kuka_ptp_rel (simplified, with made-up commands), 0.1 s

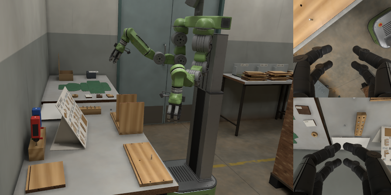R joints 10 -7 87 52 47 -130 -53, 599 -287 407, 49 -9 -87, 2 100 -9, 3, tips 18 -10 147, 18 10 147, -18 9 147, -18 -9 147. L joints 49 -5 70 45 57 -143 62, 378 539 215, 0 -1 -100, -58 -82 1, 39, tips 18 28 147, 18 -28 147, -18 -28 147, -18 28 147. Torso joints 776. Base. Camera 897 1754 704, -27 -92 -28, -96 27 6

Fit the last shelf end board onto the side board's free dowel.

L: PTP_REL {A1 1.81, A2 2.21, A3 -2.86, A4 -0.09, A5 -0.92, A6 1.70, A7 -3.87}
L: GRIP(39.7)
